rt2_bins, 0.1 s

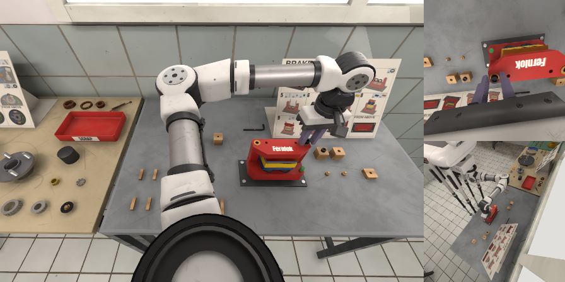R 579 -310 165, -1 0 -100, -5 100 0, 25. Base. Head -3 52. Camera 245 -4 607, 62 -3 -79, -5 -100 0

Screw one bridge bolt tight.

0 128 128 128 129 128 174 197 128 128 128 128 128
